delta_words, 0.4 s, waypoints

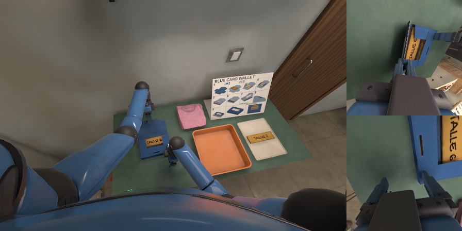R -22 851 243, -17 98 -1, -22 -3 98, 93. L -150 771 453, 10 90 -42, 22 -44 -87, 11. Base. Camera 889, 0 84 54, 100 0 0

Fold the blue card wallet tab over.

R right 1 down 7 near 3 tipnear 2 L down 4 near 1 tipaway 2 close 1 B500500500
